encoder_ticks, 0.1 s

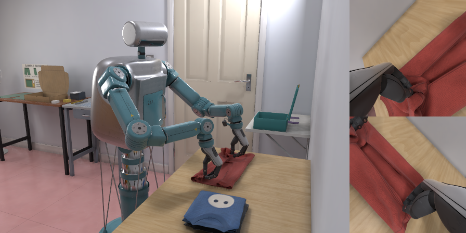R joints 53 31 -61 95 43 -87 53, 471 -149 29, -42 0 -91, 91 0 -42, 0, tips 12 44 122, 17 56 125, 3 54 123. L joints 52 13 -46 77 31 -92 39, 526 113 38, -43 0 -90, -90 0 43, 0, tips 13 -44 122, 17 -55 124, 4 -53 124. Torso joints 290. Base. Camera 851 -1298 580, -41 88 -24, 91 42 0
2648,2397,1356,3128,2537,1057,2646,0,12,44,122,17,56,125,3,54,123,2637,2201,1529,2925,2403,996,2491,0,13,-44,122,17,-55,124,4,-53,124,290,0,0,2048

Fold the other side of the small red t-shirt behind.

2646,2404,1350,3145,2525,1064,2658,0,18,64,113,20,39,118,4,49,122,2627,2210,1527,2949,2392,1004,2500,0,18,-63,113,19,-40,118,5,-48,121,290,0,0,2048
